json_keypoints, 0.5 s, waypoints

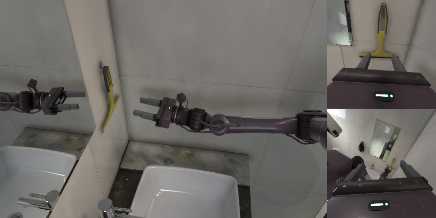R 316 32 772, -35 93 -9, 84 35 42, 110. L 347 776 353, 7 99 9, 100 -7 0, 60. Camera -381 542 988, 74 15 -65, 18 -98 -2
{"right": {"points": [357.5, -80.4, 782.1, 261.4, 8.8, 744.3, 370.1, 54.5, 799.0]}, "left": {"points": [338.1, 657.0, 342.7, 386.8, 773.3, 353.1, 307.0, 779.2, 353.0]}}

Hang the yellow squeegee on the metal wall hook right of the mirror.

{"done": true}
